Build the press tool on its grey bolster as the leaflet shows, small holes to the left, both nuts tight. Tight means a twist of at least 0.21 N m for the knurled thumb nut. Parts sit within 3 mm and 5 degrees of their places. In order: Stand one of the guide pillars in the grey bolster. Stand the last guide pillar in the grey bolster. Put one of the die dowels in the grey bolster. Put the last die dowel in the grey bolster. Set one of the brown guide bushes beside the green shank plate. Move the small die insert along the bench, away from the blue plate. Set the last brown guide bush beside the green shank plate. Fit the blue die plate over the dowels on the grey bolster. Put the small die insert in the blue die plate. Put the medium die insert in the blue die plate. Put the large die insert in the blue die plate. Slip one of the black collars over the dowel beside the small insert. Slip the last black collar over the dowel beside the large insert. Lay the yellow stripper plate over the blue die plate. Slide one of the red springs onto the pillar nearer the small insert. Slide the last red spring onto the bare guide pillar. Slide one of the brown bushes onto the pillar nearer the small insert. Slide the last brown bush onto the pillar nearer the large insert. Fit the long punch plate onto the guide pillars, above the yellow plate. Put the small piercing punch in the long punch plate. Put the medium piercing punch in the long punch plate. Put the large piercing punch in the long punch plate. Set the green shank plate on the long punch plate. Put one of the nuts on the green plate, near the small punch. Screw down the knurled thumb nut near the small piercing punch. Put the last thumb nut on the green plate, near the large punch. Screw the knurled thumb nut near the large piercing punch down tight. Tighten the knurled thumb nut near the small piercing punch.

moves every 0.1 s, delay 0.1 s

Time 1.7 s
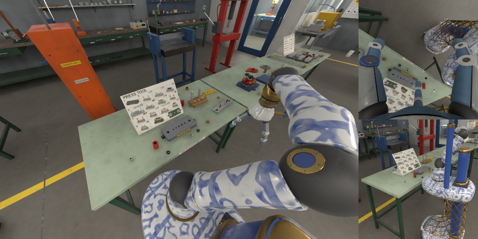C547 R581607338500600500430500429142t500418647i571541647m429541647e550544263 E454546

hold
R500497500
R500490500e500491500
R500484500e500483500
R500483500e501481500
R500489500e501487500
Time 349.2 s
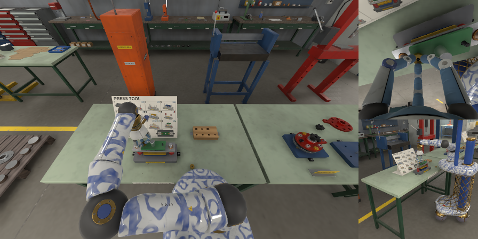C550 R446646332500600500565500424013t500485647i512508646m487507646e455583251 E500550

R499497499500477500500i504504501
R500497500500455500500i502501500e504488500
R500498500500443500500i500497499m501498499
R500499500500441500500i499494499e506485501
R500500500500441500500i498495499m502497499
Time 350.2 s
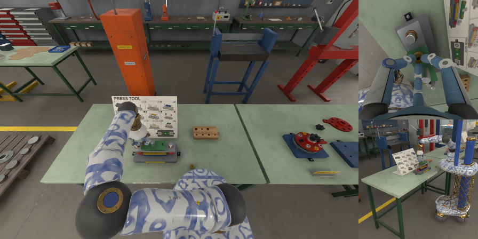C550 R446645331500600500579500561015t500485647i513508647m487507647e461569252 E500550

R500499500500441500500
R500499501500441500500e511483507
R500500500500441500500
R500500500500441499500e512484509
R501500500500441499500
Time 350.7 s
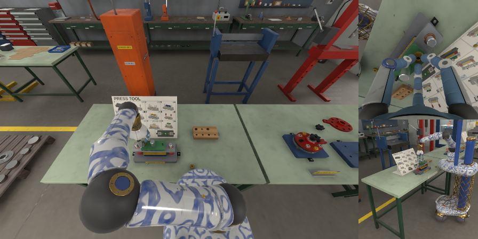C550 R446645331500600500473500596014t500485647i513507647m487507647e467560256 E500550

R500500500500441500500e513485510
R500500500500441500500
R500500500500440500500e514486512
R501500500500441500500
R501500500500441499500e513489512
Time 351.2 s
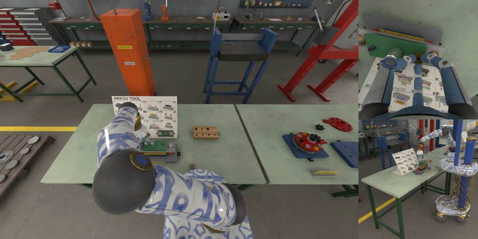C550 R446645331500600500402500520014t500485647i513507647m487507647e475551262 E500550

R500499500500441499500
R499500500500445500500e511491511
R500503500500465500500
R501507500500491500500
R500506500500522500500
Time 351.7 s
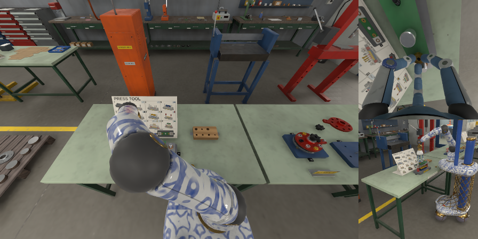C550 R445646331500600500426500433014t500485647i513507647m487507647e481547267 E500550

R501506500500546500500i500501500e487511491
R500506500500558500500m500501500e483514487
R500506500500561499500e482516487
R500506500499561499500i499503501e483517488
R500505500500561500500e483517488
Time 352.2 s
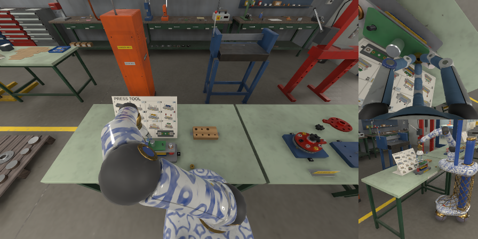C550 R445646332500600501400500500014t500485647i514506646m487508646e475551263 E500550

R500505500500561500500i499504502e483518488
R500505500500561500500m499500502e483519489
R500505500500561500500e484520490
R501505500500561500500i500505502e484520491
R500506500499560500500e485521492
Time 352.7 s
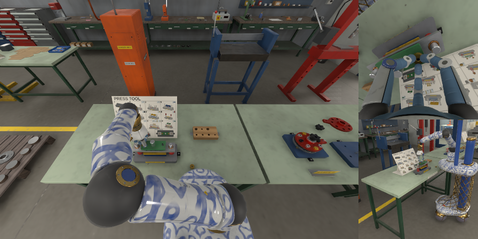C550 R445646332500600501453499589013t500485647i513506646m487507646e468559257 E500550

R500506500499560500500e486521493
R500506500500561500500i500506502e487521494
R500506500500561500500e487521494
R500505500499561500500e488521495
R500505500499560500500e489521496
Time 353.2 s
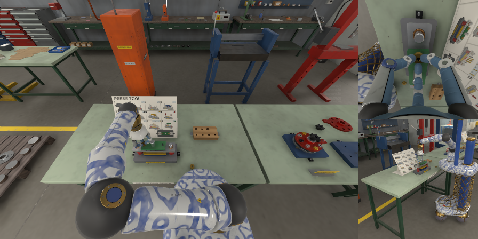C550 R446646332500600501556499583013t500485647i513506646m488507646e462568253 E500550

R500506500500560500500i500507502m498502502e490521496
R500506500500561500500e490520497
R500505500500561500500e491519498
R500506500500560501500m497502502e492519498
R500506500500560501500e493519498
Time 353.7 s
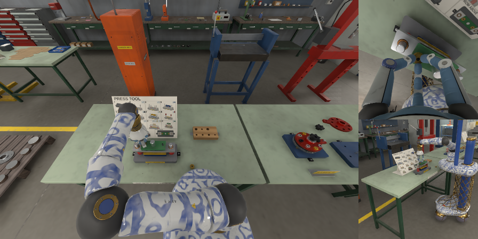C550 R446646332501600500599499489013t500485647i512507647m488507647e457577251 E500550

R500506500500556500500m497503502e493518499
R499506500500537500500i502506502
hold
Ri503506502
R500505499500501500500
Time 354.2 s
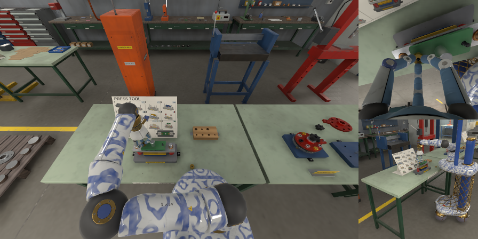C550 R445646332500600500565500424013t500485647i511508646m487507646e455583251 E500550

Ri504505502
R500502500m497503502
R500498500500497500500
R500497500500477500500
R500497499500455500500i501500500e505488500
R500498500500444500500i499497499m501499499
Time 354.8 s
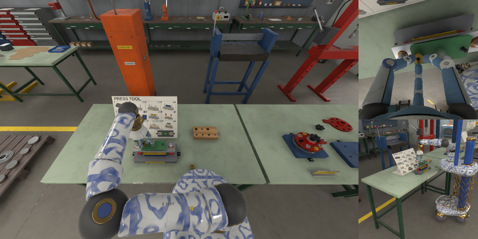C550 R446646332500600500581500441019t500485647i515512648m485509648e456581251 E500550

R500499500500441500500i498495499e506485501
R500500500500440500500m502498499
R500500500500440500500i499498499e507485503
R500500500500441500500
R501500500500441500500
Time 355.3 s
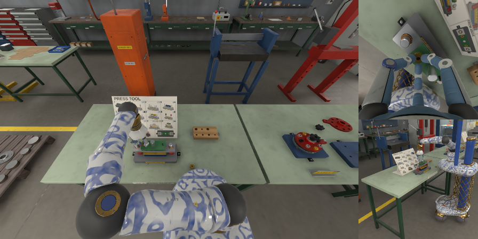C550 R446645331500600500590500543014t500485647i513508647m487508647e459573252 E500550

R501500500500441500500e510482505
R500500500500441500500
R500500500500441500500e510484506
R500499500500441500500
R500500500500440500500e512483508
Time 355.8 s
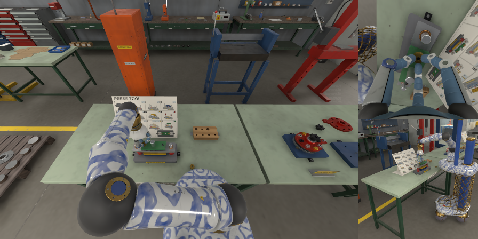C550 R446646331500600500505500600014t500485647i513508647m487508647e465563255 E500550

R500500500500441500500
R500500500500441500500e513484510
R500499500500441500500
R500500500500441499500e513486511
R500500500500441499500
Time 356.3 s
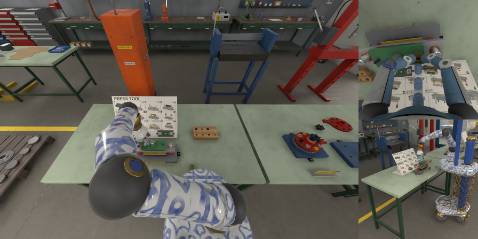C550 R446646331500600500414500551014t500485647i513508647m487508647e472554260 E500550

R500500500500441500500e514488511
R501499500500441500500
R501500500500441500500e513489512
R500501500500445500500
R500504500500465500500
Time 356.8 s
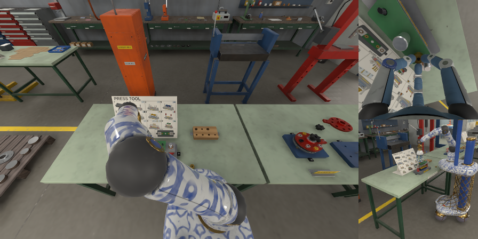C550 R446646331500600500415500448014t500485647i513508647m487508647e479548266 E500550

R500506500500491500500
R501506500500522499500m500501500e491508495
R501506500500546499500e485512489
R500506500500558500500e483514487
R500505500500561500500e483515487
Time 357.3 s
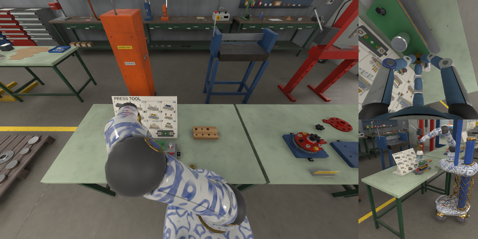C550 R445646332500600500405500468013t500485647i513506646m488508646e479548266 E500550

R501505500500561500500i500502502m499501501e483516488
R500505500500561500500e483517488
R500505500500561500500i500503502m498500502e483518489
R500505500499561499500e483519489
R500505500499561499500e484520490
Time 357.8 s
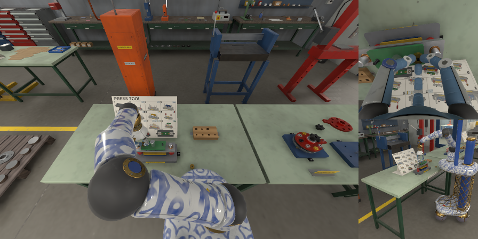C550 R445646332499600501427499569013t500485647i513506646m488508646e471555260 E500550

R500505500500561500500i501504502e484520490
R500506500500561500500e485520490
R500506500500560500500i501505502m497501502e486521492
R500506500500560500500e487521493
R500505500500560500500i501506502e487521494
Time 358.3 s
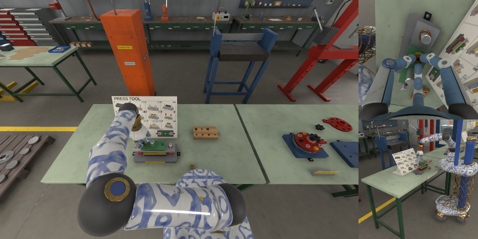C550 R445646332500600501516499599013t500485647i513505646m488507646e464564255 E500550

R500505500499561500500e488521495
R500505500499561500500i501507502e489521496
R500505500500561500500m496501502e490521496
R500505500500560500500e491519496
R500505500500561501500i502508502m496502502e491519497
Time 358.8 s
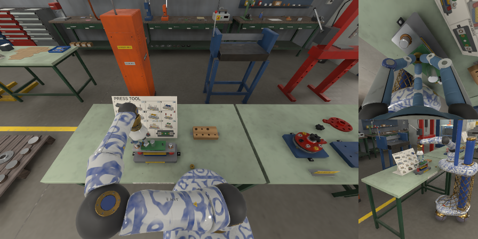C550 R446646332501600500598499521013t500485647i512506646m488507646e459573252 E500550

R500505500500561501500e492519497
R500505500500560500500e493519497
R499505500500556500500e494517498
R499505500500537500500e496511497
Re497507498
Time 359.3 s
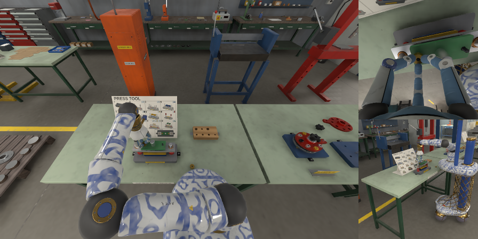C550 R446646332500600500569500428013t500485647i512508646m487507646e455582251 E500550

Ri503506503
R500505500500501500500i504506503m496502503
R500504500t500497500i507507503m493503503
R500496499t500491500i513510502m487507502
R501485499500500500500t500488500i519513502m482510502
R506468499501495500500i517510500m487507500
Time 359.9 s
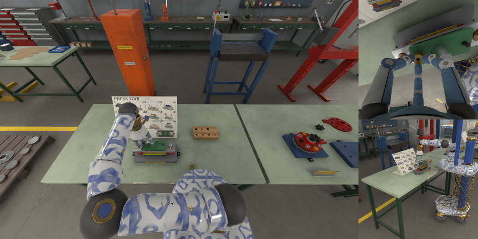C550 R446647332500600500565500424016t500484647i513509647m487508647e455583251 E500550

R514458499501488500500m497502499
R522470498500479500500i500497499m503499499e511478497
R529489498499472500500i495494499m504498499e509483497
R532501498499469500500i494494499
R532505497500468499500
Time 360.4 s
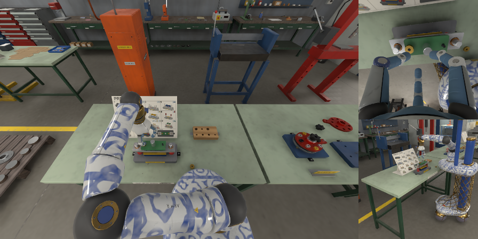C550 R454632331500600500584500446044t500473647i528517647m475515647e460572250 E500550

R532506497500468499500
R533506497500468499500i499499500
R533506498500469499500e512483501
R533506498500468500500e512483501
R532506498500468500500
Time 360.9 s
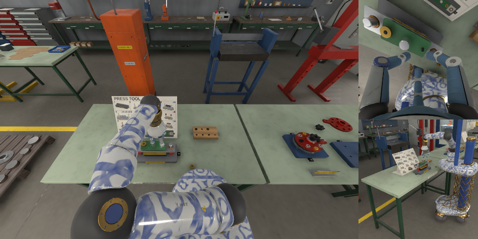C550 R471635329500600500600500501040t500473647i524514647m476514647e466562249 E500550

R532506498500468499500
R532506497501468499500
R533506497501468499500
R533506498500469499500
R532508498500469499500
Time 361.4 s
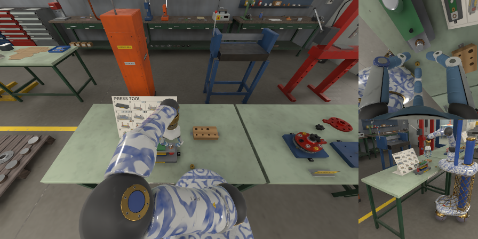C550 R489639328500600501583500556039t500473647i524514647m476514647e476550252 E500550

R528520498500472499500e517486515
R522531498500478499500e510492521
R513531500500487499500e503498521
R506523500500495500500e498502515
R502513499e497502507
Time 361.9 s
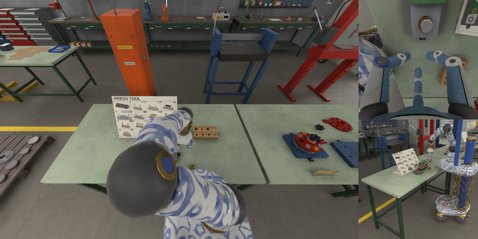C550 R502650327500600500551500586039t500473647i524514647m476514647e484543261 E500550

R500505499501500500500
R500500500
hold
hold
hold
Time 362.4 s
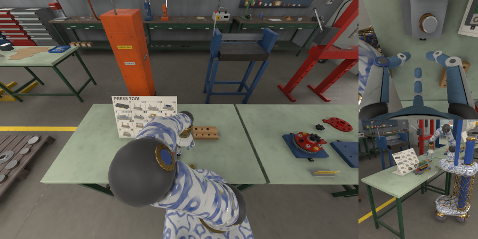C550 R502653327500600500550500586039t500473647i524514647m476514647e483544263 E500550

B497498500
B490491499
B480483498
B472478497
B470476497
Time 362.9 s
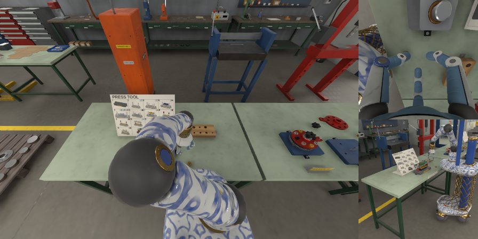C550 R502653327500600500550500586039t500473647i524514647m476514647e482544264 E500550

B472477497
B478482498
B488490499
hold
hold
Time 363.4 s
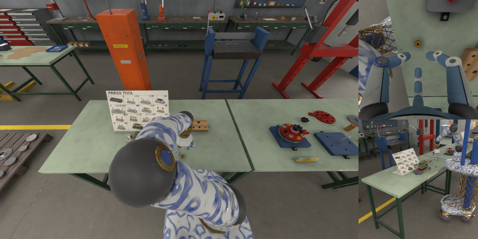C550 R502653327500600501550499586039t500473647i524514647m476514647e483544263 E500550

hold
hold
hold
R500509500
R500519500
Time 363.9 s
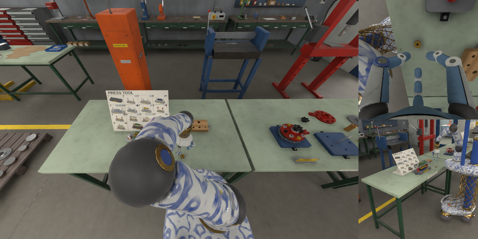C550 R502654327500600501550499586039t500473647i524514647m476514647e483544263 E500550

R500531500
R500538501e488514526
R500535500e489515524
R500525499e493511517
R501512499
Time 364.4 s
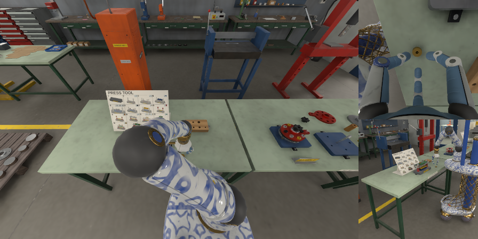C550 R502670327501600500550500586039t500473647i524514647m476514647e478550273 E500550

hold
R500500500
hold
R500501500
R500506499
R501512499
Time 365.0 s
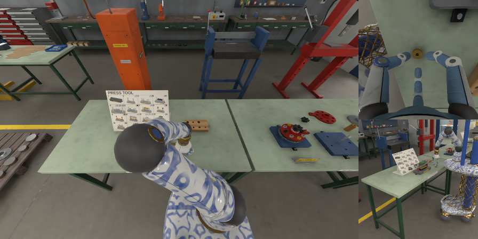C550 R502672327500600500550500586039t500473647i524514647m476514647e478551276 E500550

R501517499
R501520499
R500516499
R501511500
hold
